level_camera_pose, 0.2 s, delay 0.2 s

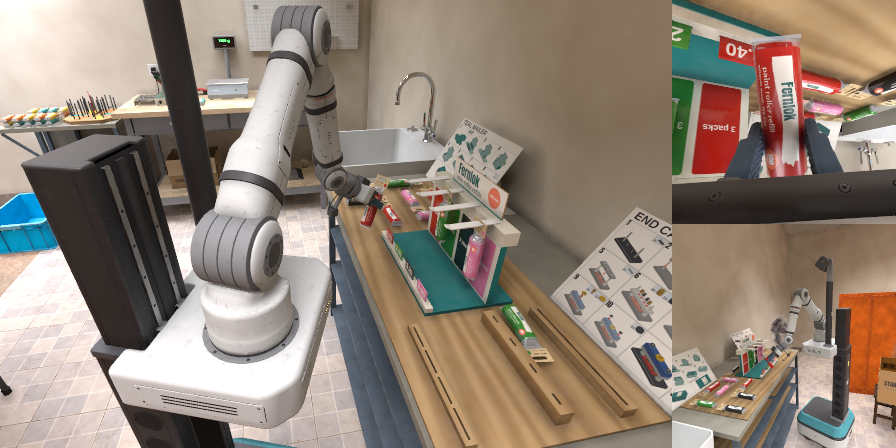R 115 521 1013, 58 64 50, -67 4 74, 36. Base. Camera 1491, 0 51 86, 100 1 0
R529630503558564550433504574036 B500500500

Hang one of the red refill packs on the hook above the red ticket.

R534630501579546541452504588033
